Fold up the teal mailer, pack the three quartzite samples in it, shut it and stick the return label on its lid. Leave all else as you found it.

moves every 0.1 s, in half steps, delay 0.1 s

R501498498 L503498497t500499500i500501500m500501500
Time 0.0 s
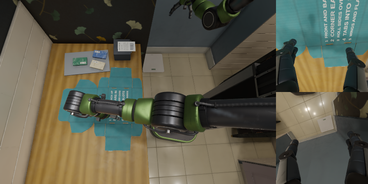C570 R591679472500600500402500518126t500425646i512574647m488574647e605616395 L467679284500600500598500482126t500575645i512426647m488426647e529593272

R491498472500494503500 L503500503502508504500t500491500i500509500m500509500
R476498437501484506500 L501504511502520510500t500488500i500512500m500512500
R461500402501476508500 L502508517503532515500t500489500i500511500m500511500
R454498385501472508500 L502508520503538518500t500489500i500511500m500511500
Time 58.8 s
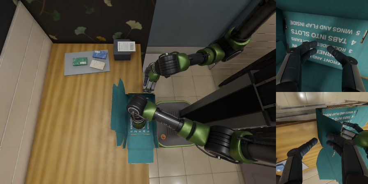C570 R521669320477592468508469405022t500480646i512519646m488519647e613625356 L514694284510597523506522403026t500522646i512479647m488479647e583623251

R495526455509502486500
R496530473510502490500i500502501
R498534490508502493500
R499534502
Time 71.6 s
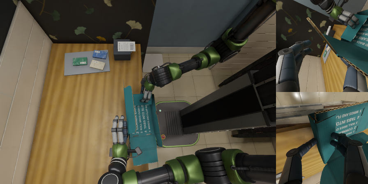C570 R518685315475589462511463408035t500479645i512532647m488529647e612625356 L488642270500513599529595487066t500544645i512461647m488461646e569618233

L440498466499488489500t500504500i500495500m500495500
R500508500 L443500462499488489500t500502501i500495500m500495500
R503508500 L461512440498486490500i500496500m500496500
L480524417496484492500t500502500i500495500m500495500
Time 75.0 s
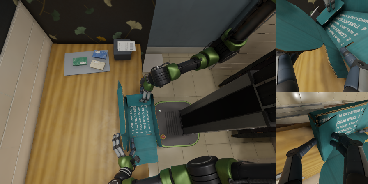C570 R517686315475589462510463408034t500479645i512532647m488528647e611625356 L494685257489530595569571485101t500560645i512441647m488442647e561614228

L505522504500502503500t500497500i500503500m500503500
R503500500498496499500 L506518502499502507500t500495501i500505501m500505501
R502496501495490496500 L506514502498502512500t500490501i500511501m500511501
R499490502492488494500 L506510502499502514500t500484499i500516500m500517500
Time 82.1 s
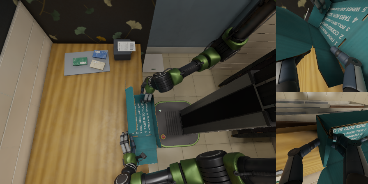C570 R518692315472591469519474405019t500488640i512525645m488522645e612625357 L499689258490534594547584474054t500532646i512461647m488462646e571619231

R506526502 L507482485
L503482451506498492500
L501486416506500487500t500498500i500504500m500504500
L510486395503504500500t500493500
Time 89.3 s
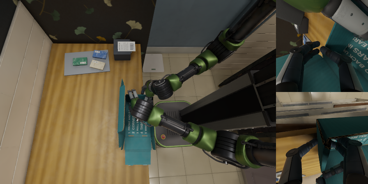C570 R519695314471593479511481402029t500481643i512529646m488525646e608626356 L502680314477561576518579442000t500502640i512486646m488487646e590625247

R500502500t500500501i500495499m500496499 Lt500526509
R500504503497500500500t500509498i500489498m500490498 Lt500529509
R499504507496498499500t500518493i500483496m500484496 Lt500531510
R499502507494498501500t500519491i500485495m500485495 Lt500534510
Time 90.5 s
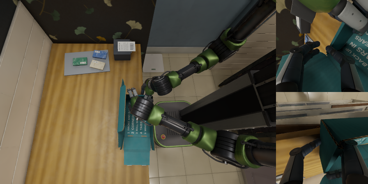C570 R519696316471592472512475404008t500491642i512517645m488515645e611625357 L502674316477561576518579442023t500526648i512486646m488487646e590625247

R501494506500500500500 L506488499t500519501
Lt500512500
Rt500515493m500483493 Lt500505500
Lt500501500
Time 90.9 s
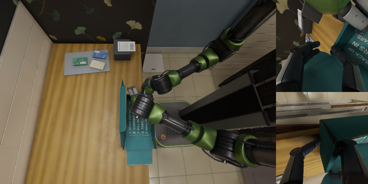C570 R519696316472592472513475404008t500490642i512516645m488515645e611625357 L502672316477561576518579442030t500534649i512486646m488487646e590625248

Lt500496500
Lt500483497
Lt500482496
Lt500486497
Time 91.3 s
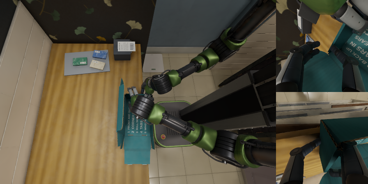C570 R519695316471592472512475404008t500490642i512516645m488514645e611625357 L502672316477561576518579441022t500525648i512486646m488487646e590625247

hold
hold
hold
hold
R503498500
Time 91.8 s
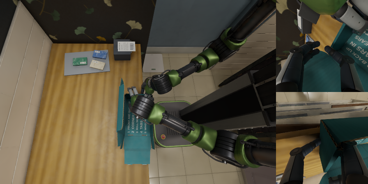C570 R519695316471592472512475404008t500490642i512516645m488514645e611625357 L502672316477561576518579441011t500515646i512486646m488487646e590625247

hold
hold
R503498500
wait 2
L500502503500506500500
L498506506500510500500
L498514506500510500500
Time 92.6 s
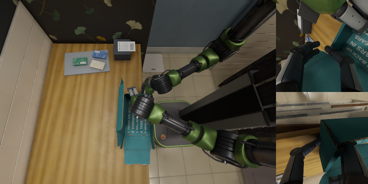C570 R519695316472592472512475404008t500490642i512516645m488514645e611625357 L502673316479561576516579441011t500515646i512486646m488487646e589624248

L500522503
Rt500514494m500483493 L503524500
L503524497
L502522494
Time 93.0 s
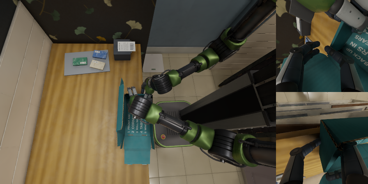C570 R519695316472592472512475404008t500490642i512516645m488514645e611625357 L502676317481561577515579441011t500515645i512486646m488487646e588624248

L502522494
L501522496t500505501
L501522496t500508503
L500520497t500512504
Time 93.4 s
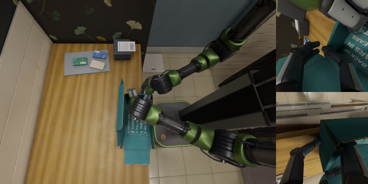C570 R519695316471592473512475404008t500490643i512516645m488513645e611625357 L502678316481561577515579441002t500506641i512486646m488487646e588624248

L501518498t500515506
L501516498t500519507
Lt500522508
Lt500525509
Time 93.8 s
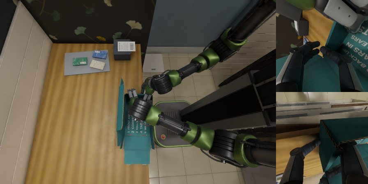C570 R519695316471592473512475404008t500490643i512516645m488513645e611625357 L502679316481561577515579441000t500504640i512486646m488487646e588624248

Lt500527509
Rt500516493i500487495m500483491 Lt500529509
Lt500531509
Lt500534509
Lt500536509
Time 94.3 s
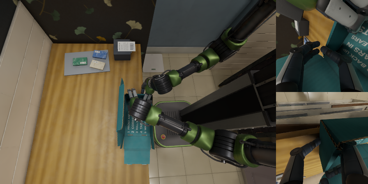C570 R519695316471592473512475404008t500490643i512516645m488513645e611625357 L502679316481561577515580441001t500505641i512486646m488487646e588624248

L500522497t500537508
L500526497t500539508
L500528497t500540507
Lt500541507
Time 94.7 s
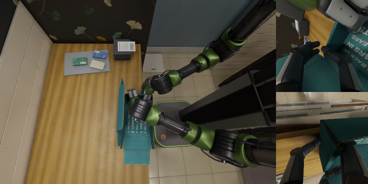C570 R519695316471592473512475404008t500490643i512516645m488513645e611625357 L502678316481560577514580441002t500506642i512486646m488487646e588624248

Lt500542507
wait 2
L498530496
L499532494
hold
Lt500542508
hold
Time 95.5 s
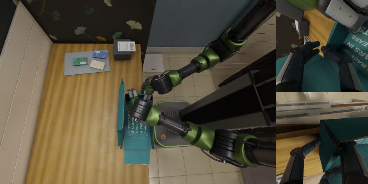C570 R519695316471592473512475404008t500490643i512516645m488513645e611625357 L502679316481560578514580442002t500505642i512486646m488487646e588624248

hold
R497502500 L500532497
hold
R497500500500500500500
hold
R496502499
L498530496
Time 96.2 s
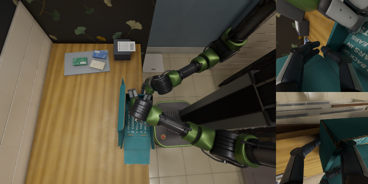C570 R519696316471592473512476404008t500490643i512516645m488513645e610625356 L502679316481560578514580442002t500505642i512486646m488487646e588624248

hold
hold
Rt500515493i500487495m500482491
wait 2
Rt500507497i500493498m500491496
Rt500501500i500499500m500499500
Rt500499500i500501500m500501500
Rt500499500i500501500m500501500
R498500499501502498500i500500499
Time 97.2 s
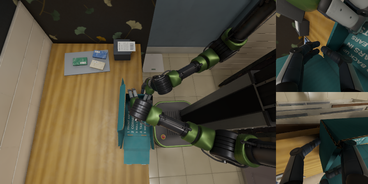C570 R519695316471592473513475404012t500488643i512518646m488516646e610625357 L502679316481560578514580442002t500506642i512486646m488487646e588624248

R498496496503504500500t500499500i500501500m500501500 L499530494
R499496492504506498500t500492501i500506500m500505500
R498496490506508499500t500489501m500506500 L501530493
R496498489507508498500t500488501i500507501m500507501 L502532491
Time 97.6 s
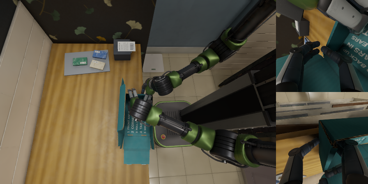C570 R519695315470592475509477403023t500481644i512522646m488519646e609625356 L502679316481560578514580442002t500506642i512486646m488487646e588624248

R494500488508508499500t500493501i500503501m500505501
R493502489506508499500 L503530490
Rm500502500
hold
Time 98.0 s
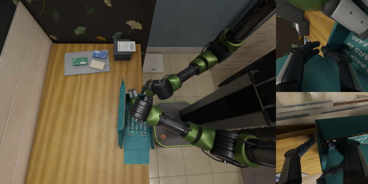C570 R519695314469593480505481402034t500474645i512525647m488524646e607626355 L502679316481560578514580442002t500506642i512486646m488487646e588624248

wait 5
R494502498
R494504498
hold
hold
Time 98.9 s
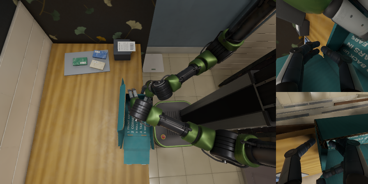C570 R519695314469593480505481402034t500474645i512525647m488525646e606626355 L502679316481560578514580442002t500506642i512486646m488487646e588624248

R496502499i500499500
R494504501t500502500i500498500m500499500
R496504502497498500500t500507498i500494499m500495499
R496504505496498499500t500515495i500489497m500488497
R496504505496498499500t500516494i500487496m500487496
R497504503494498501500t500517493i500487495m500486495
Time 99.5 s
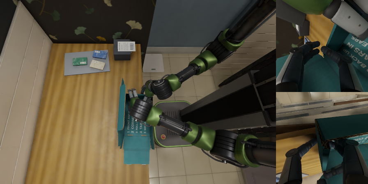C570 R518695315470593478506479402014t500484642i512515644m488515644e607626355 L502679316481560578514580442002t500506642i512486646m488487646e588624248

R496502502494498501500t500512496i500492498m500492498
R497502503494498501500t500511495i500493497m500494498
R497502503496500499500t500512495i500491497m500492498 L503530493
R497502503496500499500t500515494i500487495m500488496 L505524494
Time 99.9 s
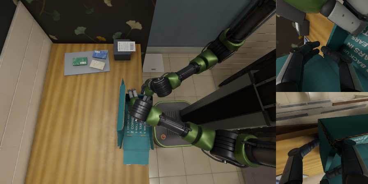C570 R518696315470592475507476403009t500488641i512514644m488513644e609626356 L502679316481560578514580442002t500506642i512486646m488487646e588624248

Ri500486495 L504518495
R497500503m500487495 L504512498
R497500503i500485495m500486495 L504508498
R497498503t500515494i500484494 L504510498
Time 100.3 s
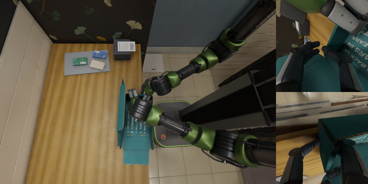C570 R518696316470592474507475404008t500489642i512514644m488513644e609626356 L502677316481560578514580442006t500510644i512486646m488487646e588624248

hold
R497498503
hold
hold
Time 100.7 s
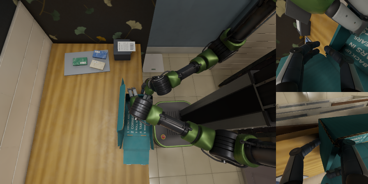C570 R518695316470592474507475404008t500489642i512514645m488513645e609626356 L502676316481560577514580442011t500514646i512486646m488487646e588624248

R497500503
L506528492
L505536491
Rt500514493m500484493 L505540491
L505542491
L505540491
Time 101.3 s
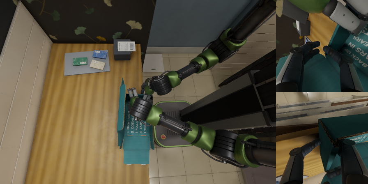C570 R518695316470592474507475404008t500489642i512514645m488513645e609625356 L502677316481560578514580442006t500510644i512486646m488487646e588624248

L503540493
hold
hold
L504534495
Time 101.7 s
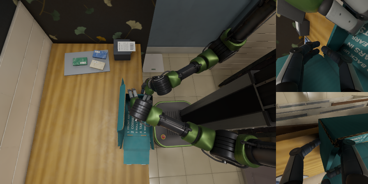C570 R518695316470592474507475403008t500489642i512514645m488513645e609625356 L502678316480560578514580442003t500506642i512486646m488487646e588624248

hold
hold
R497502500
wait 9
Rt500510496i500488496m500489496 L503530497497500497500
Rt500503499i500496499m500497499 L500518500497502497500
Rt500499500i500501500m500501500 L497506503
R497500497503500500500t500498500i500502500m500502500 L498494506
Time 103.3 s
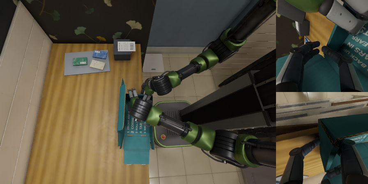C570 R518695316470592474506475403011t500487643i512515646m488515645e609626356 L502677316481560578514580441008t500511644i512486646m488487646e588624248

R497500495506502499500t500500499i500500499m500499500 L498488506
R498500490507502501500t500499500i500500499m500500499 L499492502
R497500487507502501500t500495500i500504500m500504500 L501498498
R497498485507502501500t500488502i500509501m500510501 Lt500525502
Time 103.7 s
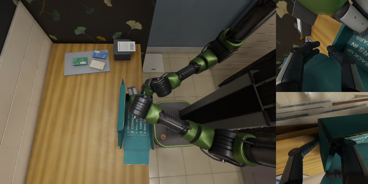C570 R518695315469593478506478403014t500485643i512516645m488516645e608626356 L501674317482561577514579441020t500524648i512486646m488487646e587624248

R497498485506502499500t500485502i500509501 L502510494t500521501
R500500490506502499500t500490502m500507501 L503520493t500518501
Rt500496501i500504501 L503528490t500515501
R501502498 L504534488t500514502
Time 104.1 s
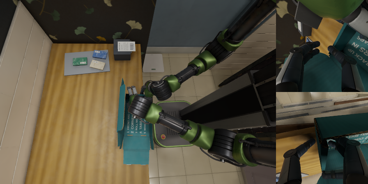C570 R518695313469593481505481402035t500473645i512525646m488525646e606626355 L501674317482560578514580441019t500522647i512486646m488487646e587624248

Rt500499501 L504538488t500514502
L504538488t500516503
Rt500499501 L504540488t500519504
L505540491
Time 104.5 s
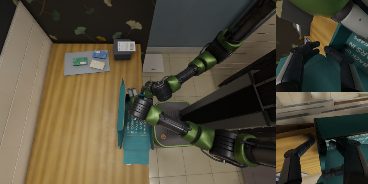C570 R518695313469593481504482402036t500473645i512526647m488525646e606626355 L502677316482560578514580441007t500510643i512486646m488487646e588624248

L505540491t500525506
L503538493t500529507
Rm500501500 L505536494t500533508
Lt500537509
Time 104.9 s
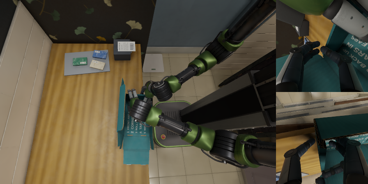C570 R518695313469593481505482402036t500473646i512526647m488526646e606626355 L502679315481560578513580442000t500503641i512486646m488487646e588624248

Lt500541509
L504530495t500543509
Lt500545509
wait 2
Rt500501500
R497504503500502500500t500505499i500496500m500497500 L504528495
Rt500513496i500491498m500491498 L502516501
R497504503502502501500t500515495i500489497m500489497 L498500506
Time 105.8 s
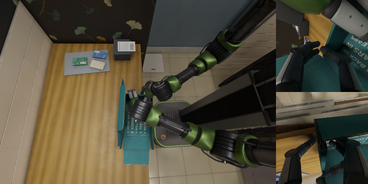C570 R518695314469593482504482402028t500478644i512523646m488523646e606626355 L502679315481560578513580442001t500505641i512486646m488487646e588624248

R497502503t500518493i500485495m500485496 L498490509t500543508
R499500502t500518492i500486495m500487496 L499484507
Rt500517493i500488496m500489496 L500480503
R500498500t500510497i500492498m500495499 L503478490t500530503i500499500m500499500
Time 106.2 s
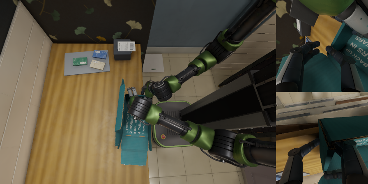C570 R518696314468593482503483402008t500488641i512514644m488513643e606626355 L501674317482561577514579441022t500526648i512486646m488487646e587624248

R500498500502500501500t500505499i500494499m500497500 L509480454504498501500t500524502
Rt500504499i500495499m500497500 L520488418509496502500t500517501i500498500m500498500
Rt500503500i500496500m500497500 L524490394513494503500t500495499i500499500
R504500498t500502500i500497500m500499500 L531488389515494504500t500496499m500500499
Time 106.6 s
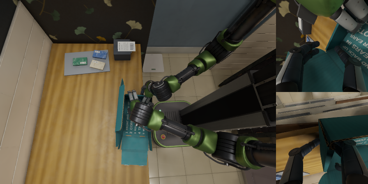C570 R517695314468593483504483402010t500487643i512514645m488513644e606626355 L503672306480558579515582444040t500542649i512485646m488485646e594625244

R504500498509504502500t500500501i500499501m500501501 L546492399516492505500t500508497i500506498m500506498
R503500497516506503500t500499501i500500501m500502501 L567496415516490505500t500513496i500498500m500498500
R501500496522508502500 L587498431516488505500t500501497
R501500496522508502500t500499501m500501501 L601500443515488504500t500493498i500495501m500495501
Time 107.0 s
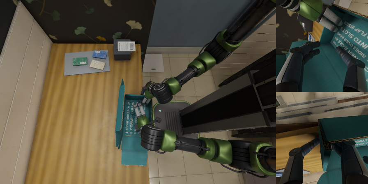C570 R518695314466594492500492400013t500485644i512515646m488515645e604626354 L515670289473549583515587454044t500546646i512484646m488484646e610626239

R500506497517506501500t500499501i500500501m500501501 L605506459515488504500t500489500
R500510500i500501500 L607514476512488504500t500488500
R499512502t500499500m500501500 L600526501510490503500t500488500
Ri500502501m500501500 L588540522507492503500t500488500
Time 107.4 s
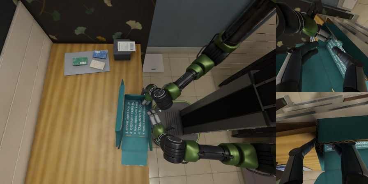C570 R518695313466594498498497400015t500484645i512515645m488516646e601626352 L531672286467543584516590460033t500533646i512483646m488483646e631622238

L547556538506494502500t500488500
Ri500503502m500501500 L509564543t500495500i500502500m500502500
Ri500502502 L484550533t500493497i500507498m500507498
L479526519t500497500i500499500m500499500
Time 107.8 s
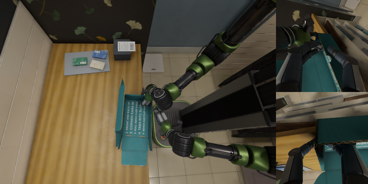C570 R518695313466594498498497400016t500483645i512515644m488517646e601626352 L535681292464540584516592463020t500522645i512485646m488485646e634622234

L481508508t500495499i500502499m500501499
L485502503t500490497i500506498m500506498
Lt500501501i500499501m500499501
Lt500497500i500501500m500501500
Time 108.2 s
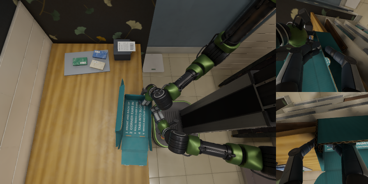C570 R518695313466594498498497400016t500483645i512514644m488517646e601626352 L532682293464540584516592463013t500517644i512487646m488487645e631622235

Lt500504503i500494502m500494502
hold
Lt500504502i500496501
hold
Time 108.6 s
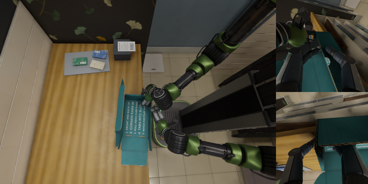C570 R518695313466594498498497400016t500483645i512514644m488517646e601626352 L532682293464540584516592463020t500520646i512482647m488482647e631622235

hold
Lt500501500
L497502503
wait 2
Lt500500499
hold
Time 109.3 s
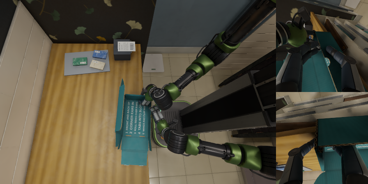C570 R518695313466594498498497400016t500483645i512514644m488517646e601626352 L532683293464540584516592463020t500520646i512482647m488482647e631623235

Lt500499500
Lt500499500
L499500502
L496500502
L493500502t500499500
L492500501
R501510506498500499500t500503499i500500502m500498500 L492500501
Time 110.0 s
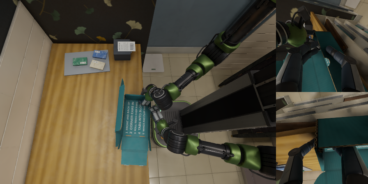C570 R518695313466594498498497400016t500483645i512514644m488517646e601626352 L531683293465540584516592463020t500519646i512482647m488482647e630623235

R498510506491498498500t500508497i500496500m500494498 Lt500499500
R498510509487498497500t500515494i500491498m500489496
R498510509485498496500t500521489i500485495m500484493
R497508507487498497500t500520490i500484495m500487495 Lt500499499
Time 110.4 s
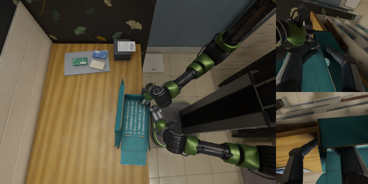C570 R517696314468594492499491400005t500488643i512511643m488510644e603626353 L531683293465540584516592463019t500519646i512482647m488482647e629623235

R497504503490496497500
R499502504493498499500t500517492
R500502503494498501500 Lt500499500
R500502503i500486495m500488495
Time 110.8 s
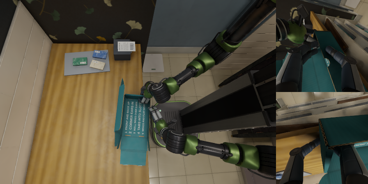C570 R517696315469594486500485401004t500490642i512511644m488510644e604626354 L531683293464540584516592463019t500519645i512482647m488482647e629623235

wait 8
L503498500
hold
Rt500516493i500485494 Lt500500501
L502500501t500501500
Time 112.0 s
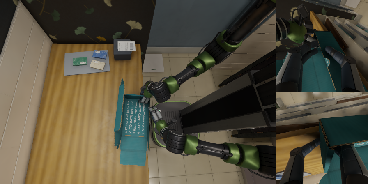C570 R517696315469594485501485401004t500490643i512511644m488510644e605626354 L531683293464540584516592463019t500519645i512482647m488482647e630623235

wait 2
L513492497
L520480491498502499500i500501500m500501500
L513456472496508499500t500496499i500504499m500503499
L491436457491514498500t500498500i500502500m500502500
